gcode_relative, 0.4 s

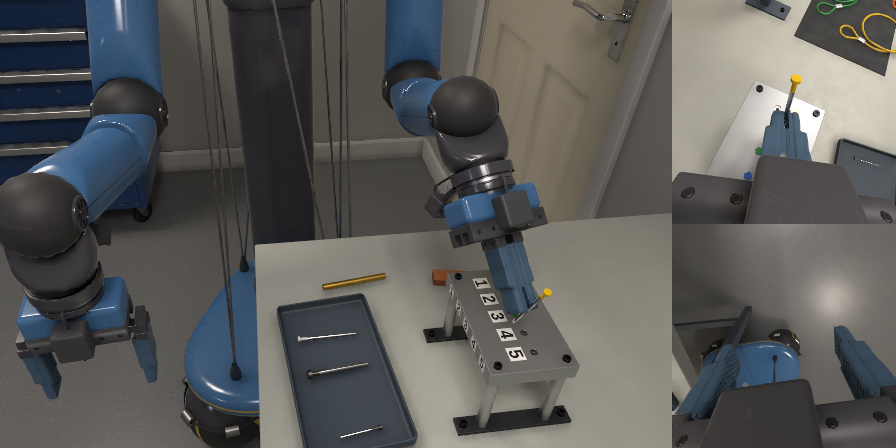R 571 -283 78, 0 0 -100, 0 -100 0, 94. L 631 176 158, 72 11 -69, 17 -99 2, 2. Camera 1004 -116 595, -77 18 -61, 21 98 1

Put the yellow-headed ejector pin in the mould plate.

T2 G91 G1 X-3.0 Y10.5 Z-6.1 A2.2 B-6.3 C-6.3 S0.0
